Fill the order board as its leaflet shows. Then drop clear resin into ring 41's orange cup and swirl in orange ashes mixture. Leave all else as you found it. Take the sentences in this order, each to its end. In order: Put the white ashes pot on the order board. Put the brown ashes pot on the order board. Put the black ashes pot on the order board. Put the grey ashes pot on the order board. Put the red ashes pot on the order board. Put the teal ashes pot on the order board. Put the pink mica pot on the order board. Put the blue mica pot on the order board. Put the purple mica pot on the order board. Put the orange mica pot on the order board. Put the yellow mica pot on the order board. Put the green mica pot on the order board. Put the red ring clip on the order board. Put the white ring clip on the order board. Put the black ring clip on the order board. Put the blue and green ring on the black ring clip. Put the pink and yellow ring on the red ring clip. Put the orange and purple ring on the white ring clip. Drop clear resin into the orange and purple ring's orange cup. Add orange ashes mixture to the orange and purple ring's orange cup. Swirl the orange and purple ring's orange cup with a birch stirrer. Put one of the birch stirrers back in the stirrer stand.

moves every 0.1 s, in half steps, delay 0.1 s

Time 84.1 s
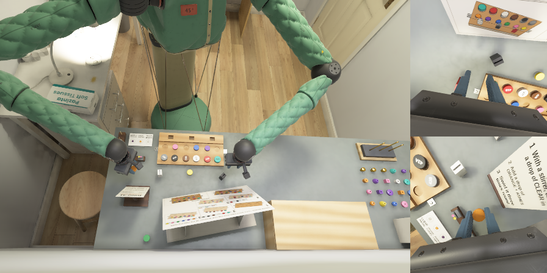C564 R454765328517598495473500404027e342651375 L569763328500600500400500491036e654681419

R598492544500516500500 L547484454499482502500
R598490536500520500500 L535488468498488499500
R601492536500522500500 L525490476498492499500
R600492530500522500500e574538432 L515492488
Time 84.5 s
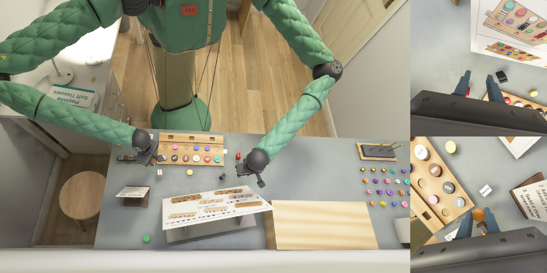C564 R475764336516598493459500409027e353658363 L577761320500600500402500482036e654680418

R603492530500522500500e582540430 L509494494500498500500
R602494527500524500500e585542434
R603496525500526500500e590546437
R603496525500526500500e595546440
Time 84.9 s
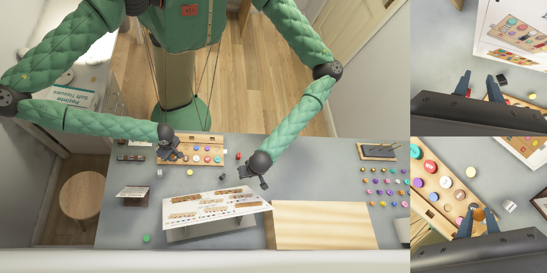C564 R497763342514599490443500418027e371667349 L579760319500600500402500481036e654680418

R602496524498524499500e600546446
R602498527498524499500e602546450
R603500530500524500500e606548455
R602504531500524500500e609550462
